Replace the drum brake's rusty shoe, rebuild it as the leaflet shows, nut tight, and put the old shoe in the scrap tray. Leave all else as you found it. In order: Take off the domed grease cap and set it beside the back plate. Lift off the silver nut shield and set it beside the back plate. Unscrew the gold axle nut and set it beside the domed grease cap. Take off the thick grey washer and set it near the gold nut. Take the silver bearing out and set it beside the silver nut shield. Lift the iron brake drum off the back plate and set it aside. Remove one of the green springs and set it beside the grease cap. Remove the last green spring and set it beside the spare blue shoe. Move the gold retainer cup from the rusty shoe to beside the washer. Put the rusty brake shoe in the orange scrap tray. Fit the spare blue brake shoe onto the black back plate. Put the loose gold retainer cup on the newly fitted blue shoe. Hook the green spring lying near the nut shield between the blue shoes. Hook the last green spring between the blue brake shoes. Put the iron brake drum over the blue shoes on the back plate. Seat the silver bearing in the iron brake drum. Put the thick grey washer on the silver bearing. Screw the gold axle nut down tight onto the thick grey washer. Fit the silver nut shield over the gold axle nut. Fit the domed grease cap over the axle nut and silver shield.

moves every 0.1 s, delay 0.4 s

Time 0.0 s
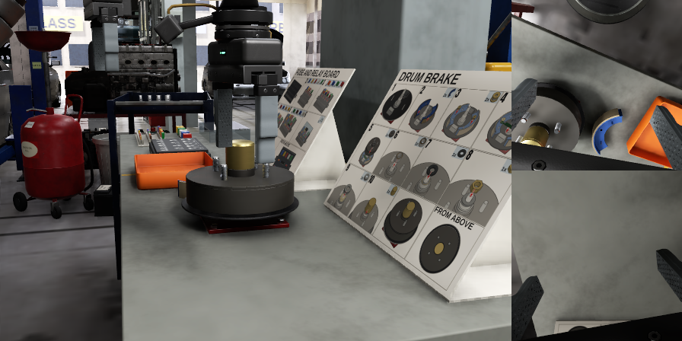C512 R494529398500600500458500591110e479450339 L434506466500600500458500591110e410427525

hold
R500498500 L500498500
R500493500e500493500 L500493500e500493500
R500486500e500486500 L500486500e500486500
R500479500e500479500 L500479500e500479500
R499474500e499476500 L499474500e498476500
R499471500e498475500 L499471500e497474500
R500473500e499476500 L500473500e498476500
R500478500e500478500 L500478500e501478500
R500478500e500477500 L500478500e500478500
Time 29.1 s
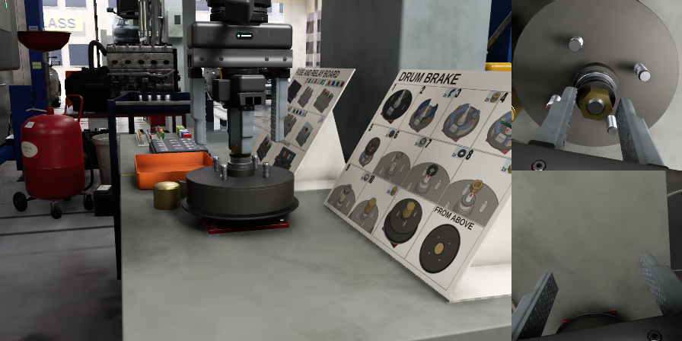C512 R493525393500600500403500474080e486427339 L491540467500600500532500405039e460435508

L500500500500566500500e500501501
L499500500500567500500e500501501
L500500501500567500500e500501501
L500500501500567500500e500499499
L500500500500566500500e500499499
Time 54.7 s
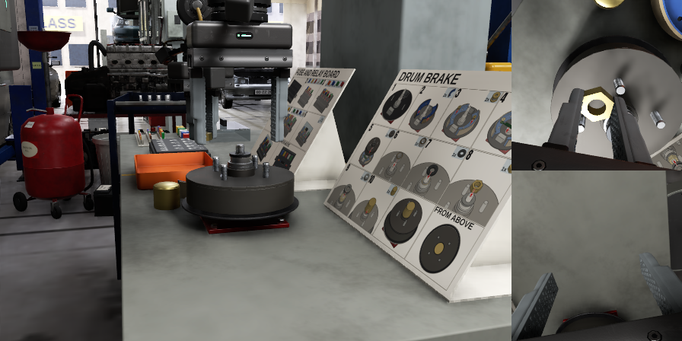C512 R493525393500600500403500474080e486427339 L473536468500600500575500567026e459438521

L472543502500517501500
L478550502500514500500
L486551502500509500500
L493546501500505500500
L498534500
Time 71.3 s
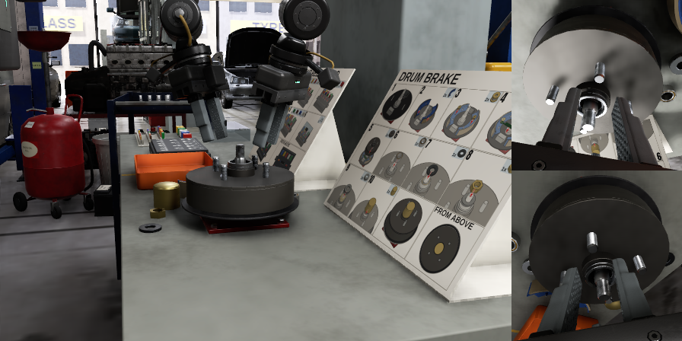C512 R502537460473595515450500414032e495442397 L480537473527595485550499587032e455455541

R499507499e501505500 L500507500
Re500501500
hold
hold
R501500500500500500468 L500499500500500500468
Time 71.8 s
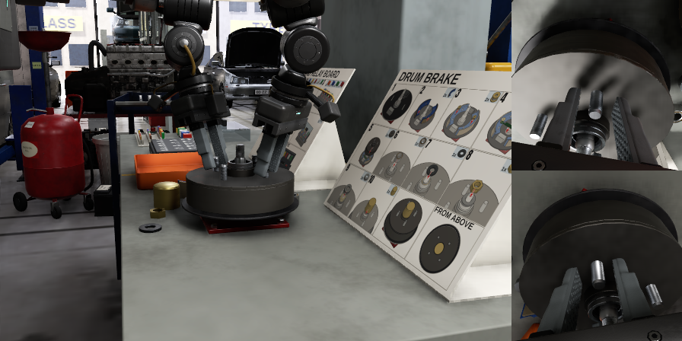C512 R502549461473595515451500413032e496451400 L480549473527595484550500587032e455464541

hold
R500500500
hold
hold
hold
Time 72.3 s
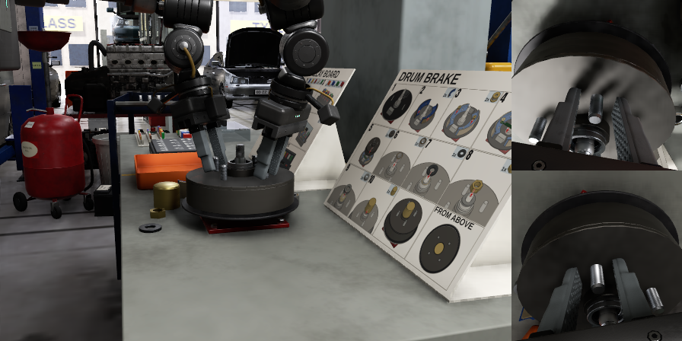C512 R502550461473595515451500413032e496451400 L480550473527595484550500587032e455465542

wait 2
R500496501 L500497500
R500491501 L500492500
R500479501 L500480500
R499465500 L499466499
R499451500 L499452499
R499446501 L499447499
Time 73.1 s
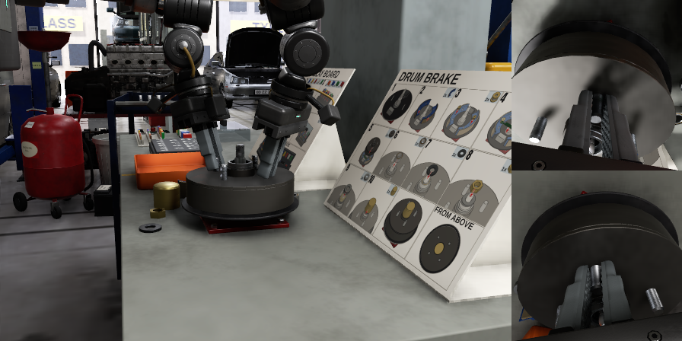C512 R502550461473595515451500413011e496451400 L480550473527595484550500587011e455465542

R500444500 L499444500e496455499
R500450499 L499451499e494451498
R501461497 L500462496e495459495
R502475491 L501476491e499476490
R507483481 L506483480e505487481
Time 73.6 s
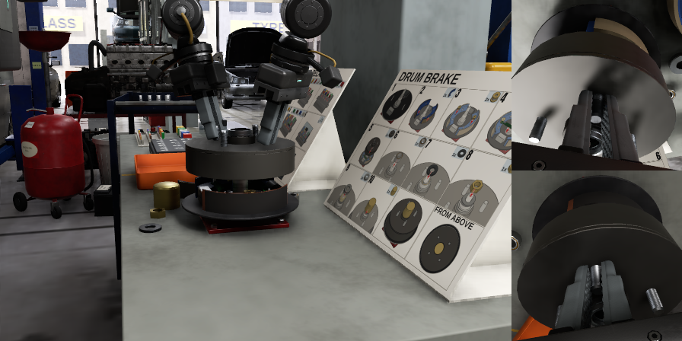C512 R502533461473595515451500413011e495441397 L480533473526595485550500587011e455454542

R514486470 L513487469e510490471
R518490459 L517490459e513493461
R520492454 L519493454e514497456
R519496453 L519496453e513501453
R519498454 L519499454e511503454
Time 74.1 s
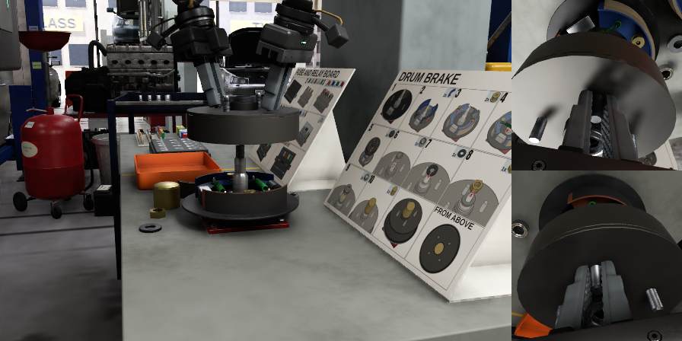C512 R504520456473595515451500413011e493431393 L482520469526595485550500587011e454439538

R518503456 L518503456e509506453
R518508457e503511473 L518508457e508511455
R518515458e505519473 L517515458
R516521461e506525477 L516521461
R514528467e506527485 L514528467
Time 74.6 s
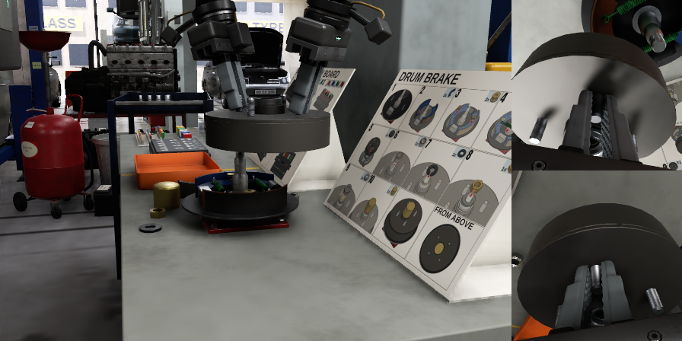C512 R514520434473595515451500413011e494429378 L492520447526595485550500586011e460439517

R510534474e506532488 L510534474
R506539483e506535493 L506539483
R502543491e505534500 L502542491
R500542497e504528506 L500542497
R498539499e503525508 L498539499
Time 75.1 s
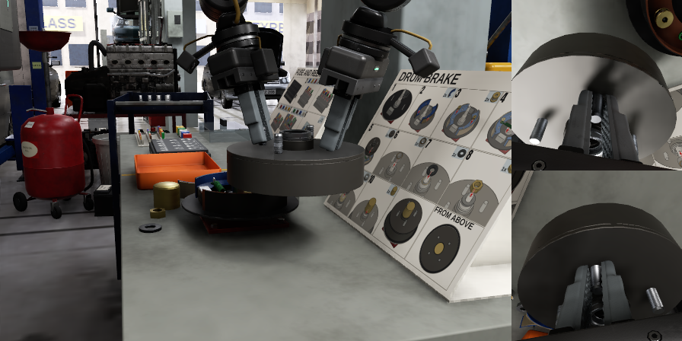C512 R523532416473595515451500413011e497438367 L501532428526595485550500586011e463447496

R498528501 L498528501
R497518501 L497518501
R498507501 L497507501
R497501500 L497501500
hold
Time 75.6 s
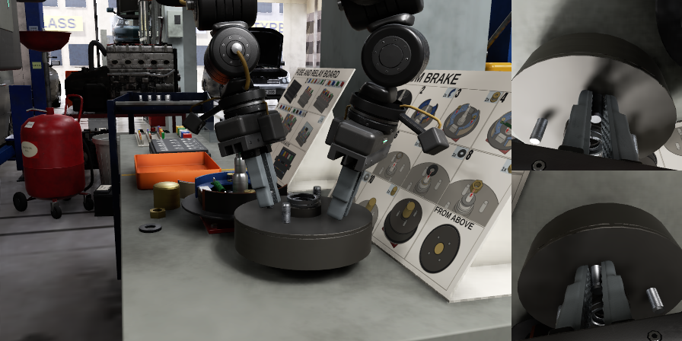C512 R525554412473595515451500413011e499454367 L503554424526595485550500586011e463463488

R497500500500500500521 L498501500499500499521
hold
hold
hold
hold
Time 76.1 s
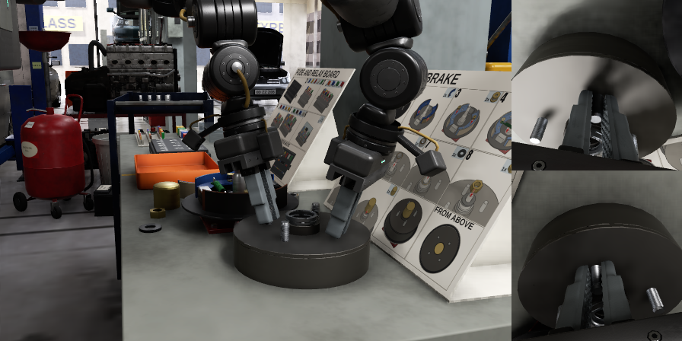C512 R525559412473595515451500413011e499459368 L503559424526595485550500587011e463468487

hold
hold
hold
R500496500 L500497501
R500490500 L500492501
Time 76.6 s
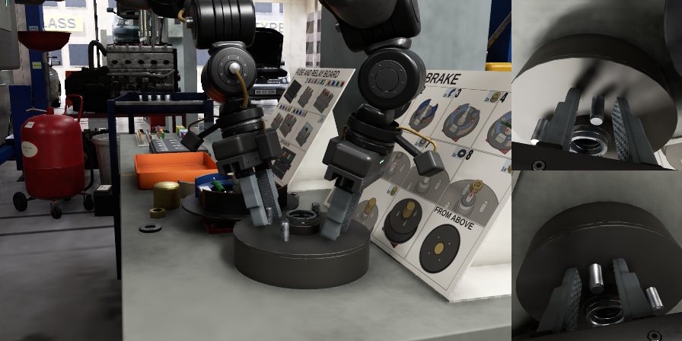C512 R524559412473595515451500413032e499459368 L502559424527595484550501587032e463468487

R500477500 L500482500
R499467500500501500500 L498474501500501500500
R499466500 L494473509501505502500
R499475500 L490476520502509503500
R500486501 L485478531504514505500
R501493501 L482478537505517506492e501474535
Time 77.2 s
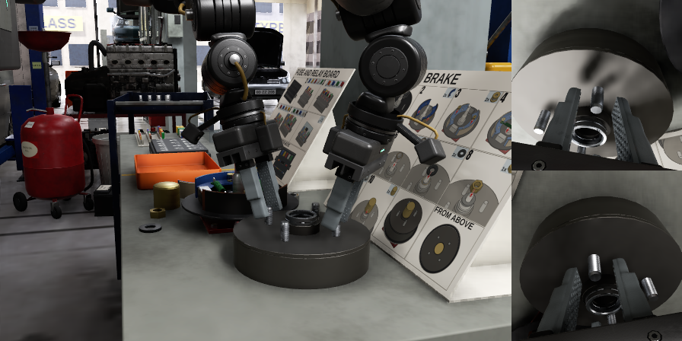C512 R524553412473595515451500413032e499456367 L502555424527595484550501586032e463466488

L481478540505519506500e499473533
L480479541505519506500e497473533
L479482541506519506500
L480483541506519505500
L480486541507519505500
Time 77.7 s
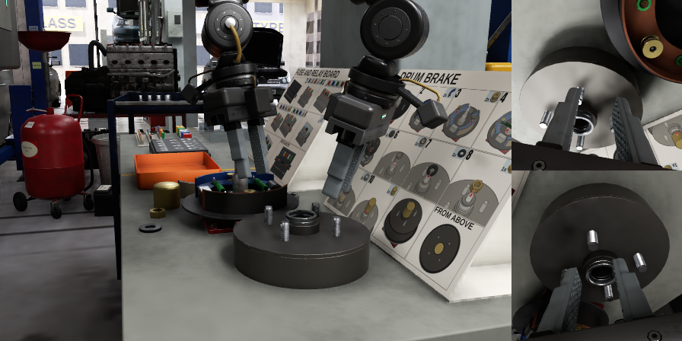C512 R524544412473595515450500413032e498449365 L496543436518597485566500575032e464456499

L481488542507519505500
R499499500 L481492541507519504500
L481498540507519504500e493486520
L484508533506516503500
L489517524505511502500
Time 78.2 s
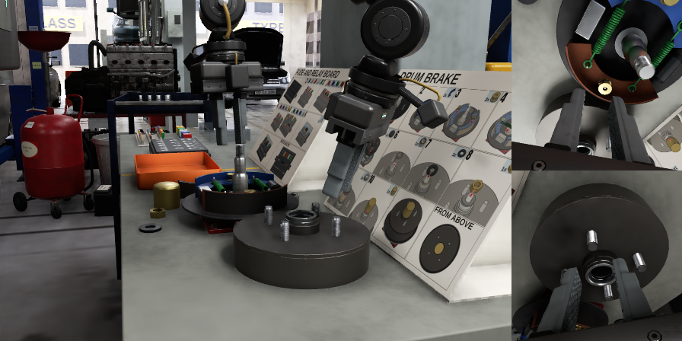C512 R524544412473595515450500413032e498449365 L487535456506599491587500550024e462445515

L494521512
L498518505
L500511501
R500500500 L500505500
hold
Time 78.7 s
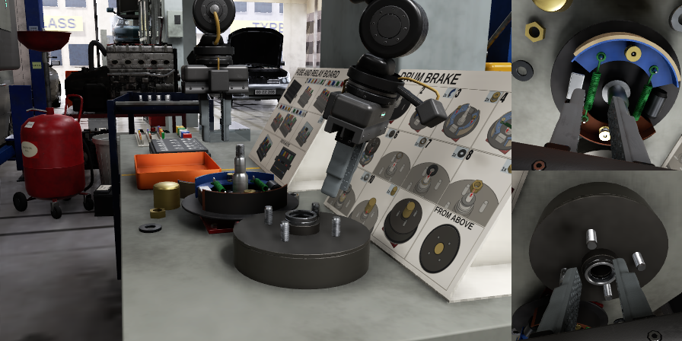C512 R524544412473595515450500413032e498449365 L480537472500600499596500526024e459441524

hold
hold
L500502500
L500505500500501500500
L500515500
L500524500500501500500
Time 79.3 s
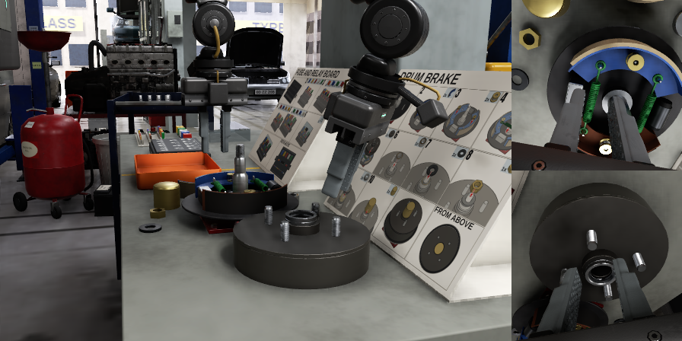C512 R524544412473595515450500413032e498449365 L479542473500600500596500526024e460445524

L500530500500501500500
L501529500
L500522500e502513494
L500515500e501509497
L499507499e501503499
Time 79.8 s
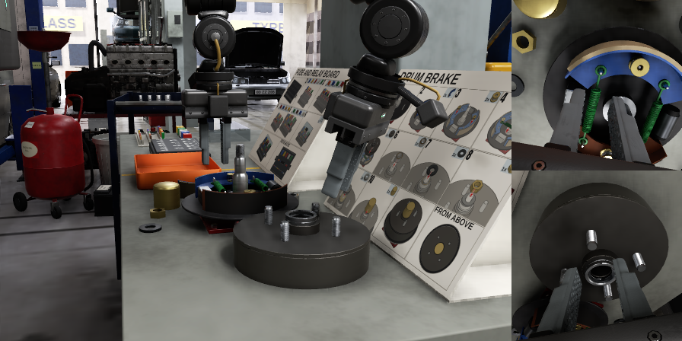C512 R524544412473595515450500413032e498449365 L479549473500600500597500525024e461449523

L499504500e500504499
hold
hold
hold
hold
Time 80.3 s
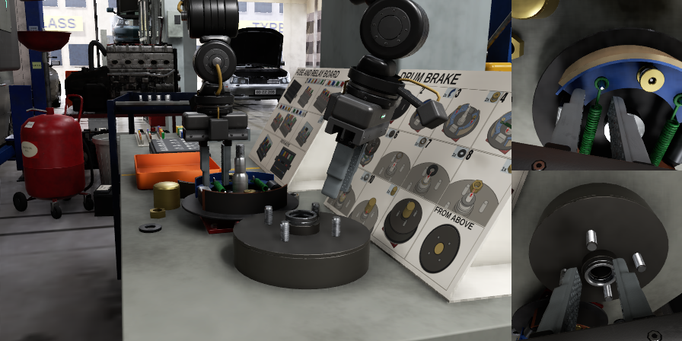C512 R524544412473595515450500413032e498449365 L479557472500600500597500525024e462456522

L500500500500500500476
hold
hold
hold
hold
hold
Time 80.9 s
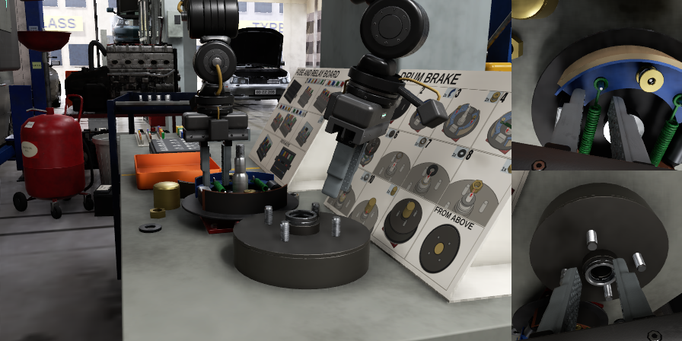C512 R524544412473595515450500413032e498449365 L480557472500600500597500525024e462455522

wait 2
L499497500
L499493500
L500484500
L498478501
L490479506
L480486512
